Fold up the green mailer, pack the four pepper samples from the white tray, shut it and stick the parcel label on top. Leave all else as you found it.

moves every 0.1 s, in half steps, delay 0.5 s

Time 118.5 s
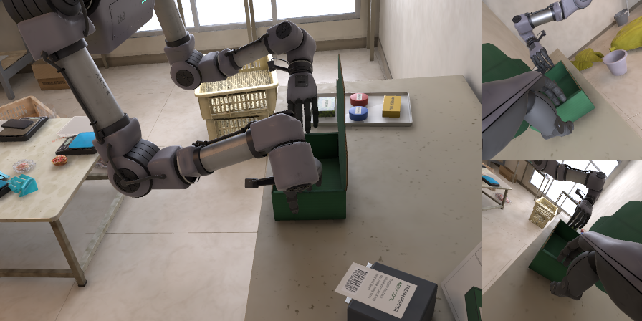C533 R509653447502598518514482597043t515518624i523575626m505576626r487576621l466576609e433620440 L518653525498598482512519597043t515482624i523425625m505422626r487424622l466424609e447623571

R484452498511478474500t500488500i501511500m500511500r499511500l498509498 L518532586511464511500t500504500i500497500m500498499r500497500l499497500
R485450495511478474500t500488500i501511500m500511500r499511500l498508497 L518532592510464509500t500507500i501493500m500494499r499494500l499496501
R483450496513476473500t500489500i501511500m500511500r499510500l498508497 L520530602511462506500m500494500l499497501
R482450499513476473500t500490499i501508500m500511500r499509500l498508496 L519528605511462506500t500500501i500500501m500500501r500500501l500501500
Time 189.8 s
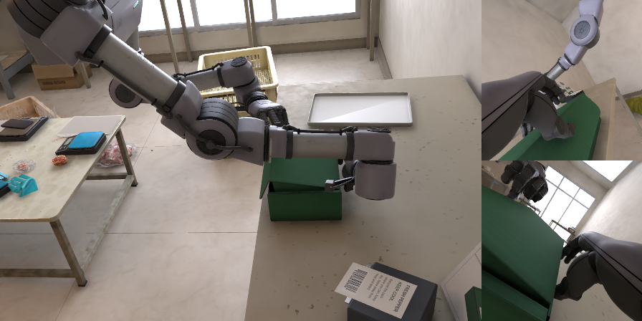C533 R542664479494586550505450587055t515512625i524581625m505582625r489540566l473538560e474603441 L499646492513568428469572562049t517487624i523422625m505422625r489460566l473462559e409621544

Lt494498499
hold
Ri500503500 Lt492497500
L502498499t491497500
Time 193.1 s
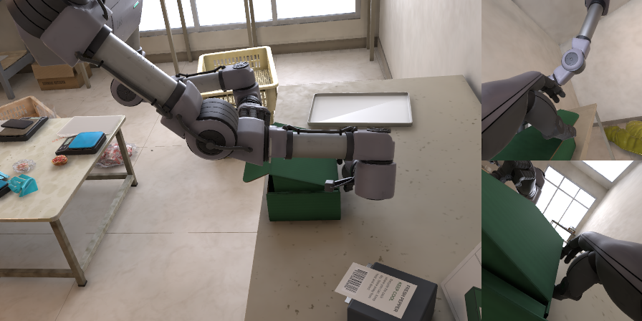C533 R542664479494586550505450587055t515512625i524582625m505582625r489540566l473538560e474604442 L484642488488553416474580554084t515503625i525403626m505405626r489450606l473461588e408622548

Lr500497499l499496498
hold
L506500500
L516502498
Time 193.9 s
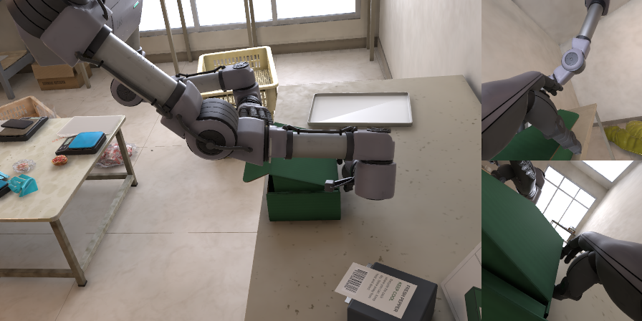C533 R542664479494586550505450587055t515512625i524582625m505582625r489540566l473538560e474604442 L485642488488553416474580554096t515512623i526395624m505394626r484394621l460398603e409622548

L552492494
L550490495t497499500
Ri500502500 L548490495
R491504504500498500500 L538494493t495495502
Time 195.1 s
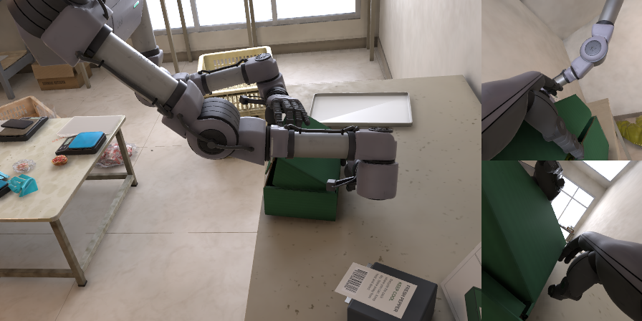C533 R543664479495586550506450586052t515512625i523577625m505582625r489540566l473538560e474603441 L505639487493556418473578556096t515516621i526395624m505394626r484394621l460398603e424624547

Ri501514499
Ri501514499
Ri501515499 Lt500495502i500502501m500502500r500503500l500501501
L501508493t501495502i500504502m500501500
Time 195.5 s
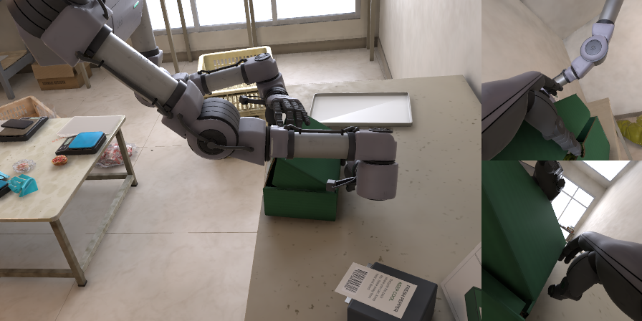C533 R543664478495586550506450586053t515512625i523578625m505582625r489540566l473538560e474603441 L505639487494556418473578556096t514513623i526395624m505394626r484394621l460398603e424624547

Ri501515499 L501510493t501487503i499508502m500503500r500504500l501503501
Ri501515499 L503512492t500475505i499513503m500506501
R490502508i502516499 L505512491t500473504i499512502m500508500r500504500l501503502
L505512491t499468501i499516501m500510500
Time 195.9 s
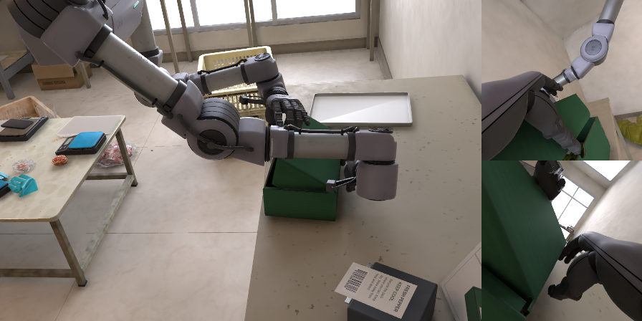C533 R543664478495586550506450587054t515512625i523579625m505582625r489540566l473538560e474603441 L505639487494556418473578556096t514512623i526396625m505395626r484395622l461399604e424624547

L505512491t499480500i500509500m500506500r500505500l501503502
Ri502517499 L505514491t499479497i500510499m500506500
L507514491t498491498i500504499r501507500l501505502
Ri502518499 L507514491t497498498i500501499r501506500l501505502
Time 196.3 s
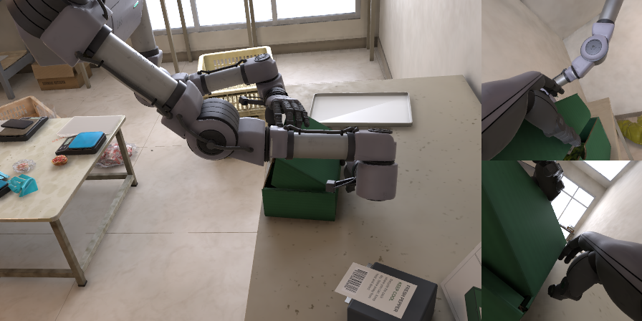C533 R543664478495587550506450587054t515512625i523580625m505582625r489540566l473538560e474603441 L505640487494556418472578556076t517496627i525408628m505401626r484399621l461402605e424624547

L507512491t497504499i500499499r500505500l501505502
L507512491t496509499i501496499l500502501
Ri502519498 L506514489t496509499i500500499m500507500r501508500l501505501
L506514489t496513499i500498499m500505499r501506500l501503501
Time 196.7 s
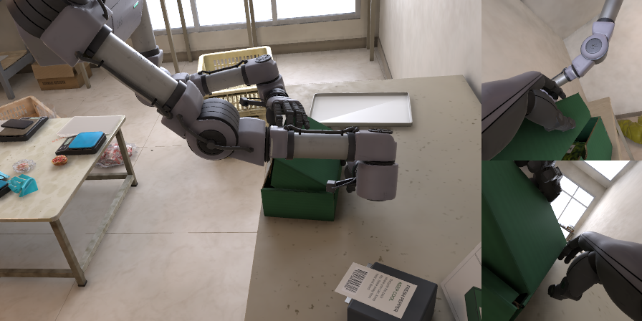C533 R543664478495587550507451587054t515512625i523580625m505582625r489540566l473538560e474603441 L505641488495556418472579555047t519476627i524418627m505409626r485404621l462405607e424624548

Ri502520498 L506514489t495510499i500500499m500505500r500505500l501503500
Ri502521498 L504514488t495511499i500497500m500500499r500499500l500501500
Ri502522498 L502514488t495506499i500501500m500502500r500502500l501503500
L500514489t495504499i500501500
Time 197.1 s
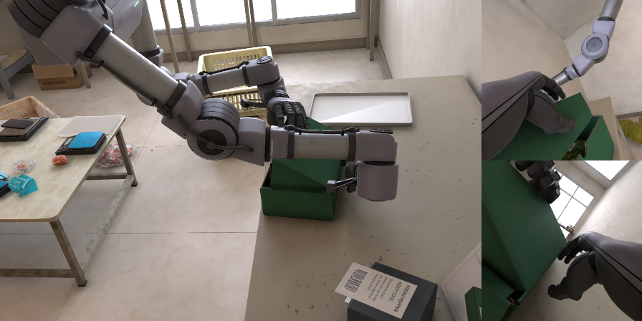C533 R544664477495587550507451587054t515512625i523579625m505582625r489540566l473538560e474603440 L506642488495556417472579555052t519483625i524417626m505413626r486413621l463412609e425624549

Ri502523498 L502514488t497498500i500503500m500503500r500503500l501502500
L503514490t498496500m500501500r500503500l501503500
Ri502524498 L503514490t499487500i500505500m500503500r500505500l501505500
L501514491t500475497i499511499m500506499
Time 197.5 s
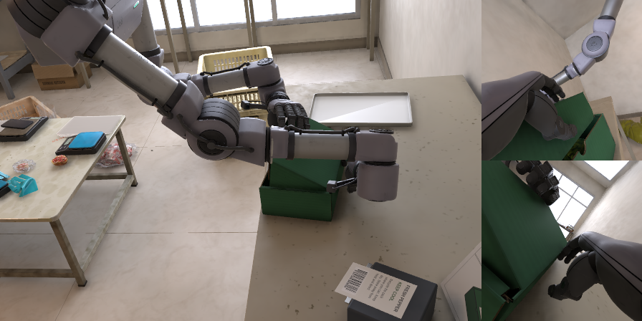C533 R544664477495587550507451587054t515512625i523579625m505582625r489540566l473538560e474603440 L506643488496556417471579554061t517492624i524415625m505415625r486415621l464414609e425624549

Ri502525497 L503512490t500474496i499511499m500506499r500504500l501504500
L503512490t501465491i499517497m500510498r500503500l501503500
L503512492t499478494i499511498m500507499r501506500l501506500
Ri502525497 Lt498489498m500506500r501507500l501506500
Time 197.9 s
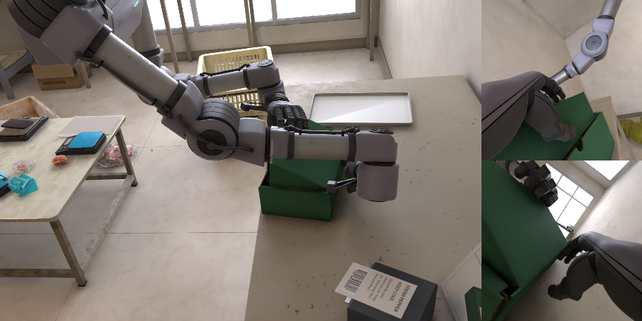C533 R543664477495587550507451587054t515512625i523579625m505582625r489540566l473538560e474603440 L506645489496556417471579555054t517489624i523420625m505419625r486420621l465420610e425624550

Lt497502501i500504500m500501501r501508500l502507500
Ri503526497 Lt497505501i500502500
Lt497505501i500501500m500499501
Lt497504501i500499500
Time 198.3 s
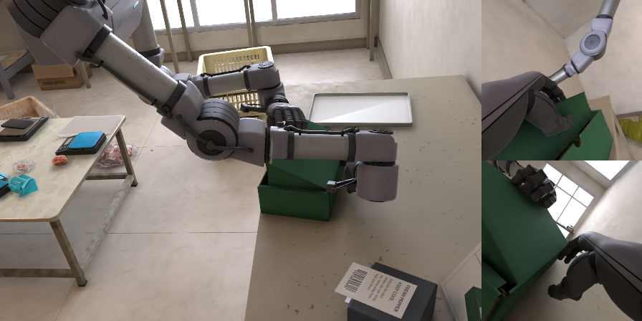C533 R543664477495587550507451587054t515512625i523580625m505582625r489540566l473538560e474603440 L505646489495556417472579555023t518467622i523428625m505428623r487425622l466425610e425624550

Lt497509502i500495501m500497501r499494500l499494500
Ri502525496 Lt496511501i501494501m500496500r499492500l498493500
Lt495511500
Lt495508500i500498500m500498500
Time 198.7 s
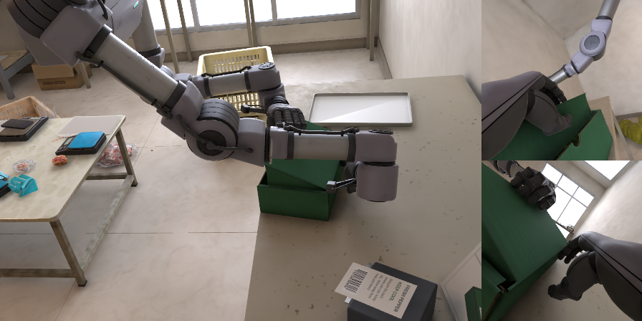C533 R543664477495587550507451587055t515512625i524582626m505582625r489540566l473538560e474603440 L505646489494555417472579554028t518473623i523430625m505429625r487432622l467431610e426624551

Lt495505500
Lt495502500
Lt495502500i500498500m500498500r500499500l500498500
L500504494t495505499i500495500m500495500r500495500l499495500
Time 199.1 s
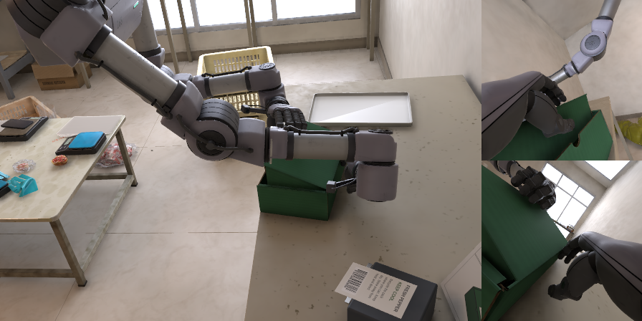C533 R543664477495587549507451587055t515512625i524582626m505582625r489540566l473538560e474603440 L505646489494555417471579554043t517483625i523425626m505425625r487425622l466425610e426624551

L491506499
L483504505496516500500
Ri502520496 L478498509495514498500
Ri501515497 L476494510494512496500t497500500
Ri501508498 L473494513495510493500t498499500
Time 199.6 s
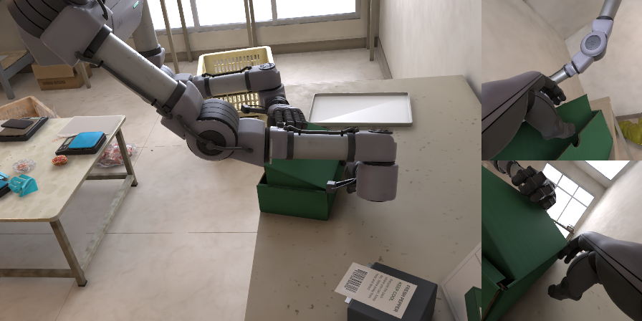C533 R543664477495587549506451587056t515512625i524584626m505582625r489540566l473538560e474603440 L505647489494554416471579554052t515489624i523421625m505421625r486421622l465421610e426624551

Ri500499500 L474498515495506493500t500497500
Ri499492502 L476502516498504494500t502497500
Ri499488503 L484520513t502497500
Ri499486502 L492540506499502498500t503498500
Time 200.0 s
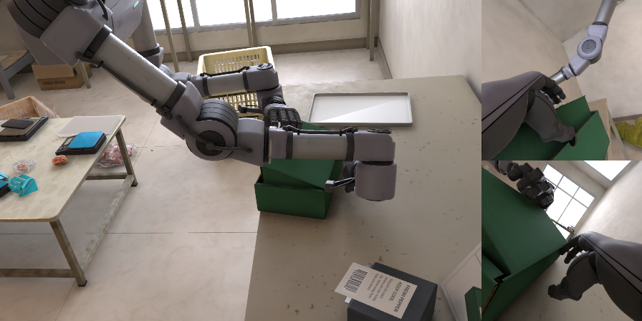C533 R542664479495586550506450587064t515512625i525600623m505582625r489540566l473538560e473604441 L501646491492553416474581553057t512492624i524420625m505419625r486419622l465419610e423624554

Ri499488501 L497552503
Ri499492500 L499554503
L499548503
Ri500498500 L500540500
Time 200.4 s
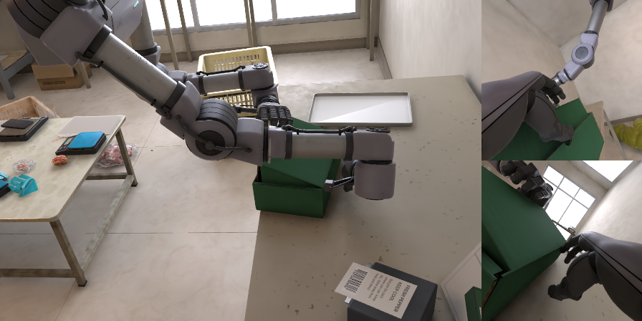C533 R542664479494586550505450587062t515511625i525595624m505582625r489540566l473538560e473604442 L496647494492552415479582553054t513489624i524419625m505419625r486419622l465419610e421624557

R507500495 L502528499
R514500488 L502520499
R521500483 L498502501
R521500483 L492480501
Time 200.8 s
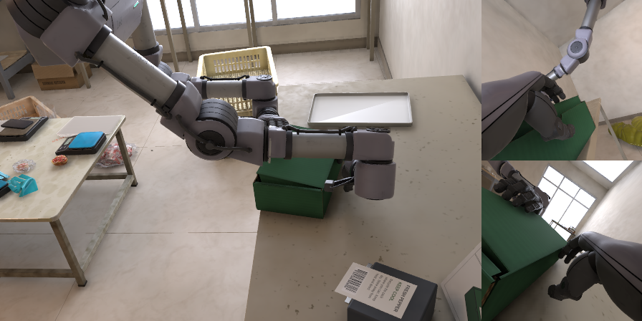C533 R542664479494586550504450587056t515512625i524583625m505582625r489540566l473538560e474604442 L496657495492552415480583552053t515488624i524419625m505419625r486419622l465419610e424624557

R514498488 L485450506r500502500
L482424514r500501500
L486436512
L492470508
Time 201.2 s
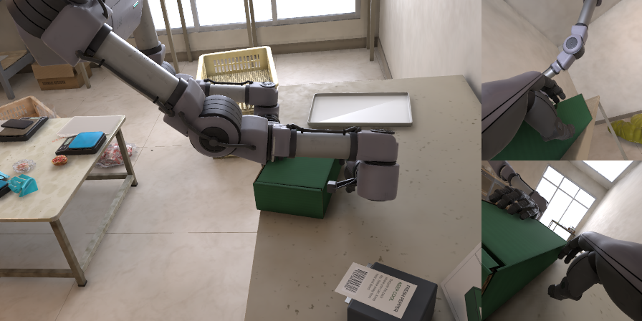C533 R544664477494586550505450587055t515512625i524582625m505582625r489540566l473538560e478600440 L496661495493553416481582554053t515488624i524419625m505419625r486418622l465419610e425624557

hold
hold
R497474493 L502470506
R493446483 L505440513
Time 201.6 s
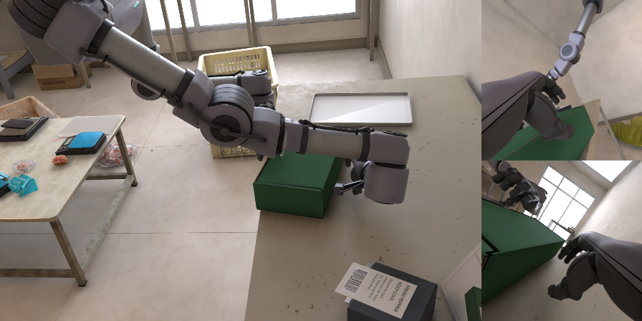C533 R545664476494586550504450587055t515512625i524582625m505582625r489540566l473538560e482596439 L493648497492552415480582553053t515488624i524419625m505419625r486419622l465419610e418623560

R487430475 L510430520502500499500t500501500i500498500m500498500r500498500l500498500
R480420463 L533444532513498499500t500505500i501495500m500495500r500494500l499497500
R473414450 L559464545523496499500t500508500i501492500m500492500r499491500l499493500
R468414444504506500500 L579486554533494497500t500511500i501490500m500490500r499490500l498493499
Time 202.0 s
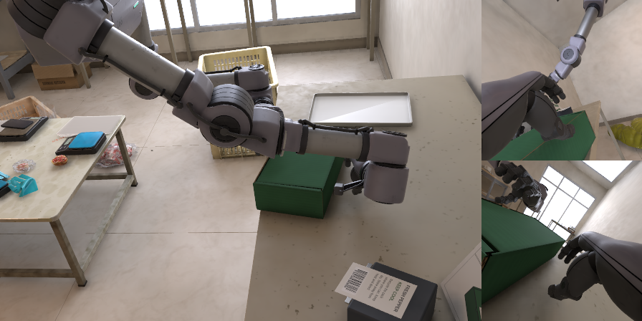C533 R546661475495587550504450587055t515512625i524582625m505582625r489540566l473538560e480598439 L493644498492552415480583552053t515488624i524419625m505419625r486419622l465419610e418623561

R469422446509514501500 L585506554537492496500t500511500i501489500m500489500r499489500l498492498
R478442457515526500500 L587514553539492495500t500511500i501489500m500489500r499489500l498491497
R490462471522538500500 L587518553540492497500t500511500i501489500m500489500r499490500l498492497
R502480484525544498500 L587518555542492496500t500510499m500489500r499492500l498492496
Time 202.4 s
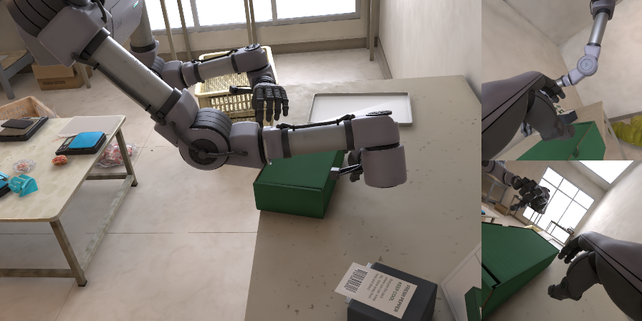C533 R542646468495587549505451587055t515512625i524582625m505582625r489540566l473538560e468607434 L500635504493559420479578559062t515492624i524415626m505415625r486414622l464415610e422622569

R506488489527546498500 L588518557542492496500i501494499m500493500r499494500l498493496
R510494494526546496500 L587516553540492497500
R512498497525546498500t500501500i500498500m500499500 L586516551540492497500r500498500
R513500499525546498500t500504500i500495500m500495500 L570514543533494495500
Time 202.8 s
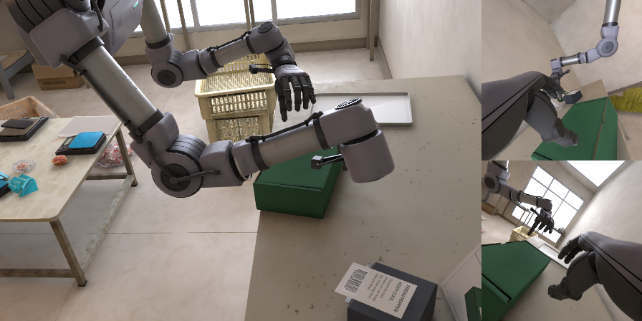C533 R538634459505582557518444580055t515512625i524582625m505582625r489540566l473538560e456613424 L517637516498578438478561576090t515506624i525400626m505401625r484400622l462405607e436621573

R513500499524546496500 L549510530524496496500
R512502502524548496500t500504500i500495500m500495500 L526508515514498498500
R512502504524548496500t500504500i500495500m500495500 L509504505
R513502505523546497500t500504500
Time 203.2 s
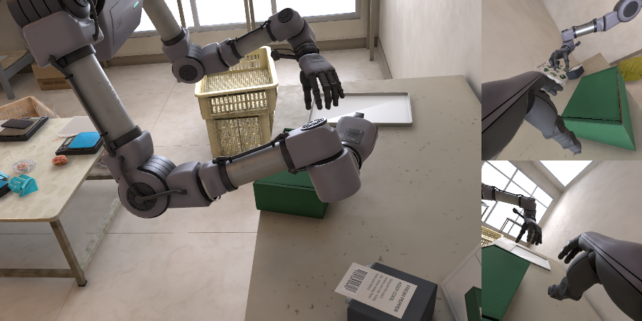C533 R541632458526571565540430559055t515512625i524582625m505582625r489540566l473538560e441618419 L536641528503592462474538589096t515512623i526395625m505394626r484394622l461402605e452619570

R512502504523546497500t500504500
R514502503524546496500t500507499i500497500m500497500r500500499l500500499
R513502505523544497500t500501500i500499500m500499500
R511500506519538499500t500504499i500498500m500498500
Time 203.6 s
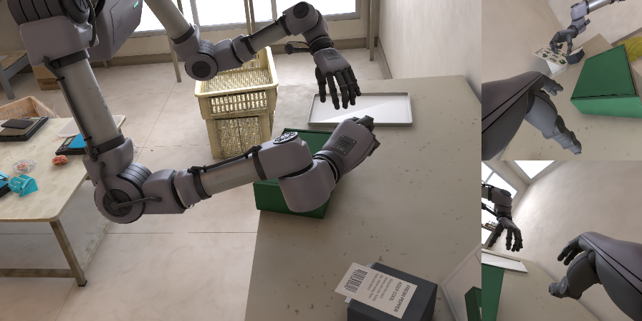C533 R545631458552557563555421527042t515517625i523574625m505575625r489540566l473538560e429621424 L543643532505596472473528592096t515512623i526395625m505394625r484394622l461402605e458617568

R509500505513528499500t500499500i500501500m500501500
R504500500508516499500r500500501
R502500499l500500501
hold
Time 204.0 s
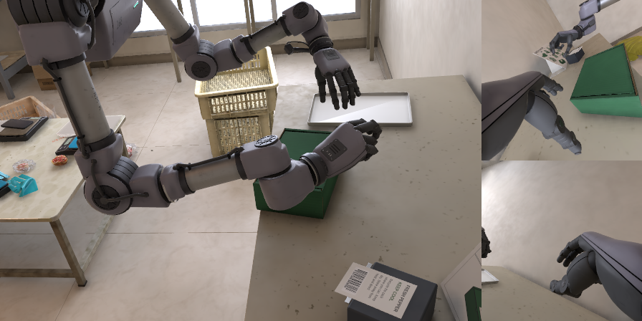C533 R548631458569548554557418499035t515522624i523572625m505572625r489540566l473538559e421624437 L542643532505596472473528592096t515512623i526395625m505394625r484394622l461402605e457617568

hold
Lt501500500
Lt518492502i501494497m500497499r500499500
Lt548462497i502480490m500488497r499492497l499496498
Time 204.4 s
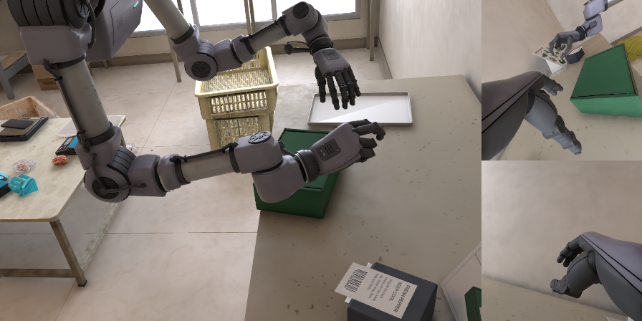C533 R549631458576544547556418486036t515522624i523573625m505573625r489540566l473538559e419624444 L542643532505596472473528592096t515512623i526395625m505394625r484394622l461402605e457617568

Lt559431480i503470481m500472492r498484493l498489493
Lt538411460i504468476m500464485r498476488l496483487
Lt497417454m500471484r497475484l496483485
Lt478447469m500484488l497485486
Li501494493m500490490r499490491l498491490
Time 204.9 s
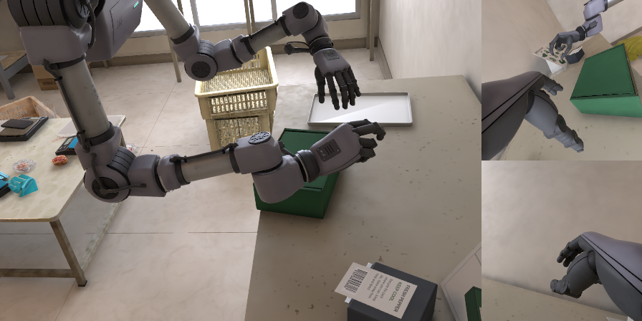C533 R549631459576544547556418486036t515521624i523573625m505573625r489540566l473538560e419624444 L542643532505596472473528592092t548493624i527384620m505386624r483389620l461400604e457617568

Lm500494494r499492492
Lt496498499 B500500499
Ll499498497 B499498491
B499493476
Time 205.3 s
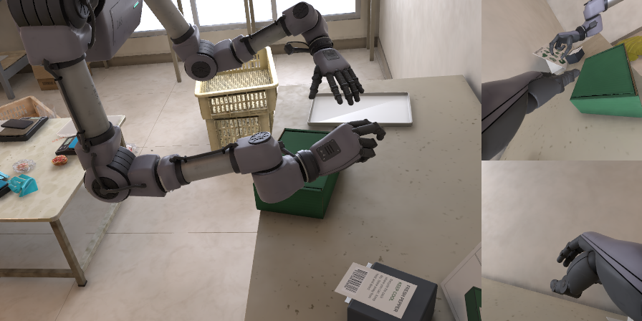C533 R549631459576544547556418486036t515521624i523573625m505573625r489540566l473538560e419624444 L542643532505596472473528592028t562400576i530361602m505351607r481362604l457381590e457617568

B498488458
B498484443
B497481433
B497480431
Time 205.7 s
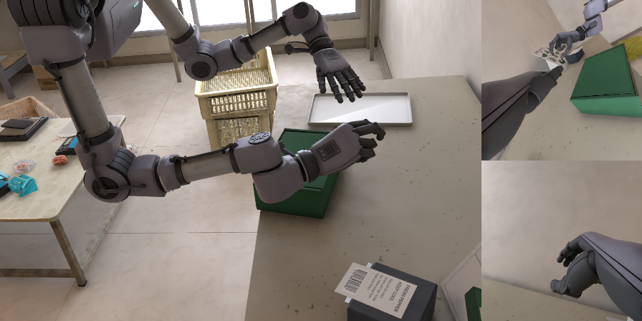C533 R549631456577544546556418485036t515521624i523573625m505573625r489540566l473538560e419624443 L543643530505596473475528593028t556396574i530360601m505346602r480355597l456381589e458617567

B497480431
R500500500 B497482436
B498485446
B498489461
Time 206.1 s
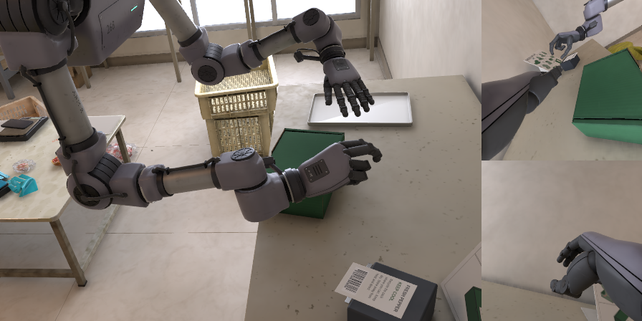C533 R540631432583544535553418478036t515521624i523573625m505573625r489540566l473538560e409624437 L545643506501596472488528595028t556396574i530360601m505346602r480355597l456381589e466617554

B499494479
hold
hold
hold
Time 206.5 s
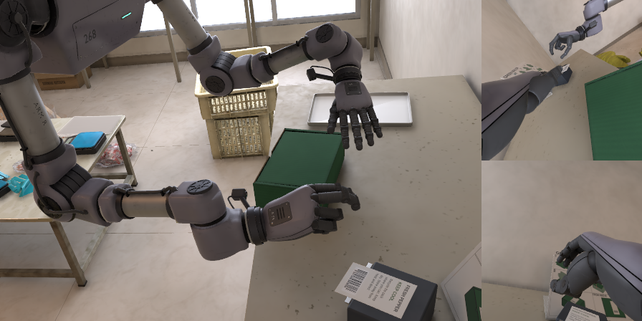C533 R522631400588544518548418468036t515521624i523573625m505573625r489540566l473538560e396624431 L541643471495596473507528596028t556396574i530360601m505346602r480355597l456381589e473617536

hold
hold
hold
R501506502
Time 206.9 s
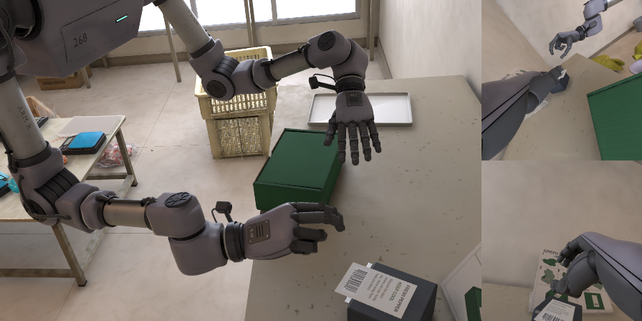C533 R520631397588544516547418466036t515521624i523573625m505573625r489540566l473538560e393624431 L540643468495596473509528596028t556396574i530360601m505346602r480355597l456380589e474617532

R497536503
R492568506
R490588506
R494588502
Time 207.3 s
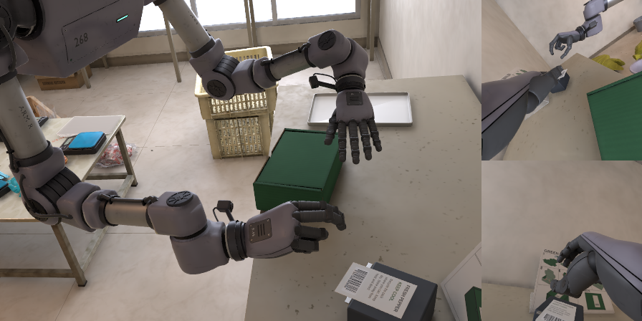C533 R520631397588544516547418466036t515521624i523573625m505573625r489540566l473538560e393624431 L540643468495596472509528596028t556396574i530360601m505346602r480355597l456380589e474617532

R513580490500500500500
R529568477
R535540475
R528518480500500500500
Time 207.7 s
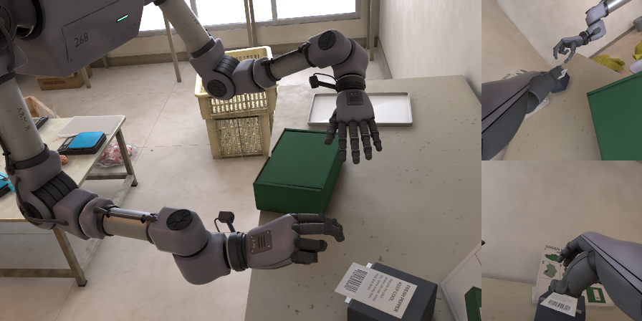C533 R518645398588544516547418466036t515521624i523573625m505573625r489540566l473538560e391624426 L540643468495596473509528596028t556396574i530360601m505346602r480355597l456380588e474617532

R518506486
R511504491
R507502495
hold
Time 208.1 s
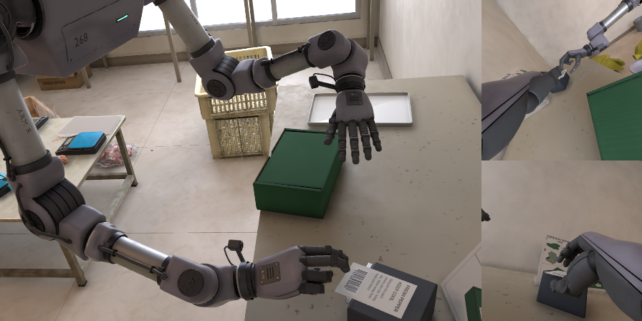C533 R524656394589544516546418466036t515521624i523573625m505573625r489540566l473538560e400623417 L540643468495596472509528596028t556396574i530360601m505346602r480355597l456380588e474617532

hold
Rt500501500i500498500m500499500
Rt500505500i500495500m500496500
hold
